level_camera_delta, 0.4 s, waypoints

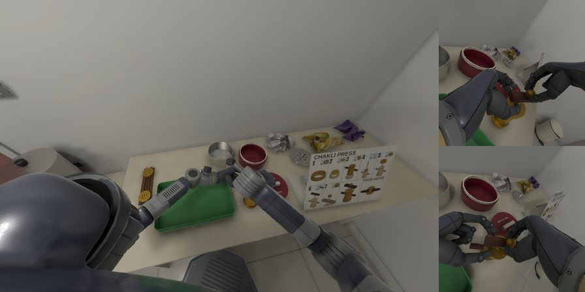R 160 584 280, 0 100 1, 77 0 64, 20, tips 16 30 124, 24 64 125, 6 66 125, -10 43 56, -22 41 51. L 116 608 306, 83 29 -47, -49 0 -87, 39, tips 15 -20 124, 24 -74 125, 6 -74 125, -10 -40 66, -22 -39 60. Base. Head 20 49. Camera 760, 0 75 66, 100 0 0

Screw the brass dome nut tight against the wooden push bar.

R502500499500500500485t501519494i499493498m499488495r500500500l501499501 L501500499500500500501t500500500i500499500m500499500l500500500 B500500500
